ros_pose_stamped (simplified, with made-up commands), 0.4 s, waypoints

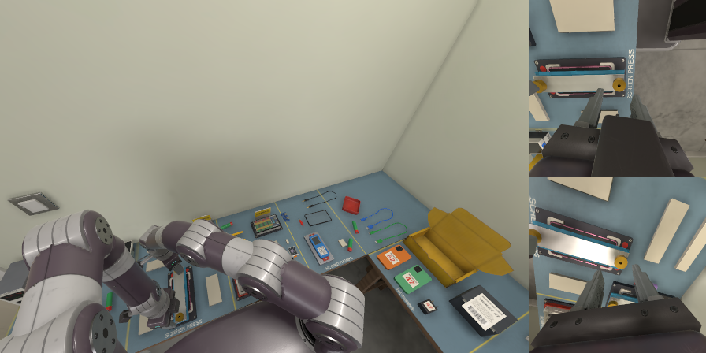R 432 207 93, 0 -1 -100, 88 48 0, 51. L 265 223 90, 1 0 -100, -98 20 -1, 50. Base. Camera 20 -25 889, 68 -24 -69, -33 -94 0
right_pose: {position: {x: 0.4318, y: 0.2073, z: 0.0928}, orientation: {x: 0.511, y: 0.859, z: -0.002, w: 0.003}}
right_gripper: {position: 0.0508}
left_pose: {position: {x: 0.2647, y: 0.2226, z: 0.0902}, orientation: {x: -0.633, y: 0.774, z: -0.003, w: 0.003}}
left_gripper: {position: 0.0505}
base: {forward: 0.0000, left: 0.0000, turn_left: 0.000}

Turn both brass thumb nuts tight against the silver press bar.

right_pose: {position: {x: 0.4055, y: 0.1277, z: 0.1354}, orientation: {x: 0.510, y: 0.860, z: -0.005, w: 0.002}}
right_gripper: {position: 0.0699}
left_pose: {position: {x: 0.2837, y: 0.3022, z: 0.1186}, orientation: {x: -0.633, y: 0.774, z: 0.000, w: -0.002}}
left_gripper: {position: 0.0701}
